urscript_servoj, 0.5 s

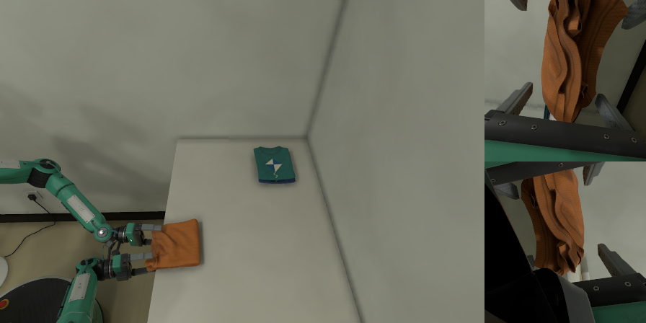R joints 70 32 -120 102 -19 -96 35, 645 -206 4, 95 -29 -11, 10 -4 99, 106. L joints 51 11 -89 75 -49 -41 20, 711 -112 -5, 88 -47 -7, -6 4 -100, 106. Torso joints 611. Base. Camera 698 -722 1018, 36 58 -73, 87 -49 4
servoj([1.2135, 0.5546, -2.0867, 1.7742, -0.3326, -1.6679, 0.6076]) # right
rq_move(9) # right
servoj([0.8941, 0.1982, -1.5596, 1.3037, -0.8470, -0.7160, 0.3431]) # left
rq_move(10) # left
set_torso([0.611])
set_base([0.000, 0.000, 0.0000])

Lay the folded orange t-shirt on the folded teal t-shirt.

servoj([1.2316, 0.5559, -2.0941, 1.7481, -0.3245, -1.6374, 0.6237]) # right
servoj([0.9081, 0.1667, -1.5474, 1.2405, -0.8492, -0.6819, 0.3593]) # left
set_torso([0.610])
